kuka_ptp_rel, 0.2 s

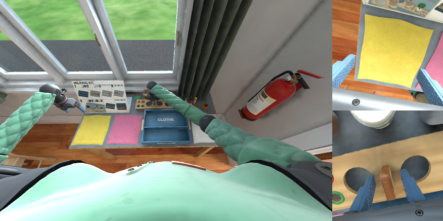R joints 37 6 -57 74 33 -92 50, 752 113 60, 0 0 -100, 1 -100 0, 45. L joints -11 60 5 104 60 -91 10, 563 665 212, 0 0 -100, 0 -100 0, 110. Torso joints 886. Base. Head 0 57. Camera 131 8 901, 54 0 -84, 0 -100 0

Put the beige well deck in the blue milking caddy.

R: PTP_REL {A1 0.24, A2 0.15, A3 -0.40, A4 0.01, A5 0.39, A6 0.11, A7 0.25}
R: GRIP(4.9)
